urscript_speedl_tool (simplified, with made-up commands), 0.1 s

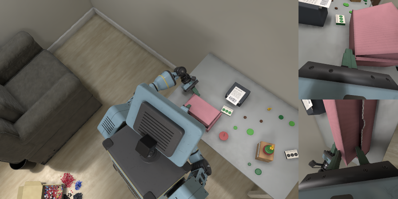R 15 1581 525, 37 72 58, -38 69 -61, 46. L 91 1637 646, 55 58 -61, -74 0 -67, 0. Base. Camera 1689, -14 92 36, 99 15 0

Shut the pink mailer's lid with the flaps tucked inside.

right: speedl(in_tool([-0.011, 0.067, 0.005, -0.40, -0.02, 0.01]), a=5)
right: rq_move(131)
left: speedl(in_tool([0.000, 0.000, 0.000, 0.00, 0.00, 0.00]), a=5)
left: rq_move(255)
set_base([0.000, 0.000, 0.00])
